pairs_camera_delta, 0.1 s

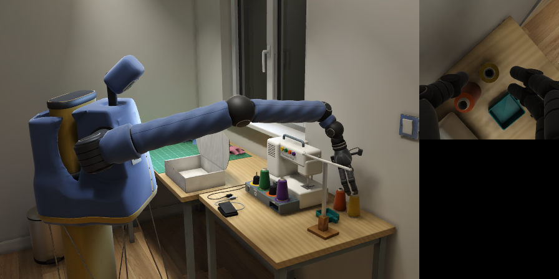R 618 205 1856, 33 93 14, -35 26 -90, 63, tips 0 -43 177, 15 42 178, -15 42 178. Camera 858, -4 -96 -27

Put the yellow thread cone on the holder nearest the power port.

position x=+0 y=+3 z=+1 grip=-6 thumb thumb_x=+0 thumb_y=+5 thumb_z=+0 index index_x=+0 index_y=-5 index_z=+0 middle middle_x=+0 middle_y=-5 middle_z=+0
